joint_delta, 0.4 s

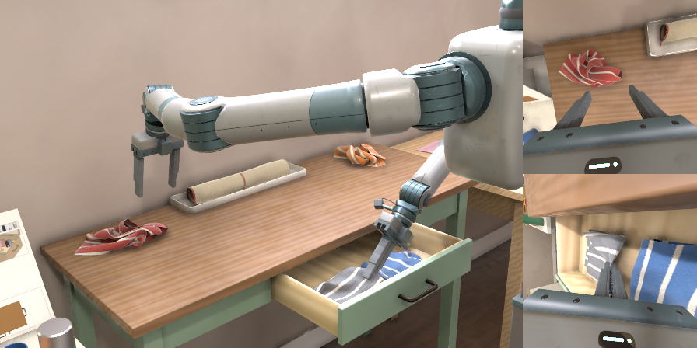R joints 55 31 -114 108 33 -20 103, 382 42 777, 1 71 -70, 0 -70 -71, 3. L joints 79 43 -80 63 77 -74 20, 800 427 1029, 25 0 -97, -1 -100 -1, 90. Torso joints 839. Base. Camera -589 1182 1622, 73 -59 -34, -64 -77 -4

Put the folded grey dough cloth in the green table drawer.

R502500499500502500500510
